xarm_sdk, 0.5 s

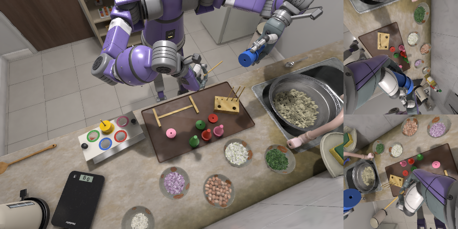R 462 -4 341, -41 84 -36, 51 -11 -85, 0, tips 18 37 106, 19 52 108, 6 44 63, -11 43 56. L 489 139 400, 30 -95 -4, -8 -7 100, 32, tips 15 -23 124, 24 -69 125, 7 -70 125, -10 -43 55. Base. Camera 814 -256 855, -42 13 -90, 34 94 -2
right.set_servo_cartesian([462.4, -4.0, 341.4, -112.6, -22.3, 35.2])
right.set_gripper_position(0)
right.move_thumb(17.8, 37.3, 106.0)
right.move_index(19.2, 52.2, 107.8)
right.move_middle(6.3, 44.4, 62.9)
right.move_ring(-10.8, 43.1, 55.7)
left.set_servo_cartesian([488.6, 139.5, 399.8, 92.3, -5.2, 17.5])
left.set_gripper_position(281)
left.move_thumb(15.0, -22.6, 123.7)
left.move_index(23.7, -68.7, 124.9)
left.move_middle(6.6, -70.0, 124.9)
left.move_ring(-10.0, -43.0, 55.5)
base.move(0.0, 0.0, 0.0)

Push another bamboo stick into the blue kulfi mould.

right.set_servo_cartesian([468.2, -53.6, 391.6, -96.4, -11.1, 12.6])
right.move_thumb(18.6, 42.3, 103.8)
right.move_index(20.2, 46.6, 104.8)
right.move_middle(6.3, 44.5, 63.0)
right.move_ring(-10.3, 42.7, 55.9)
left.set_servo_cartesian([443.6, 123.2, 399.4, 93.8, -18.8, 9.2])
left.set_gripper_position(147)
left.move_thumb(19.7, -61.7, 107.6)
left.move_index(20.9, -48.0, 117.8)
left.move_middle(5.0, -50.0, 116.6)
base.move(0.1, -0.2, 0.0)
